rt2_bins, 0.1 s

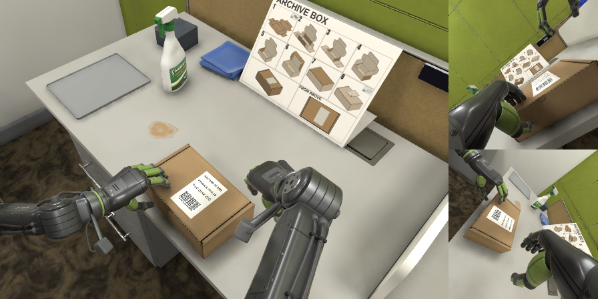R 612 -221 177, 20 -1 -98, 21 98 4, 59, tips 15 10 124, 21 84 125, 4 84 125, -12 85 122, -27 87 109. L 491 9 70, 58 0 -82, -82 0 -58, 47, tips 15 -16 124, 21 -78 126, 4 -78 125, -12 -78 121, -27 -80 109. Base. Camera 291 -443 781, 44 48 -76, 74 -67 1

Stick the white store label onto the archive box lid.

0 128 128 128 128 128 128 97 128 128 128 128 128 128 128 128 128 128 128 128 128 128 128 128 128 130 128 128 128 132 128 128 128 128 128 128 128 128 128 128 128 128 128 128 128 128 128 128
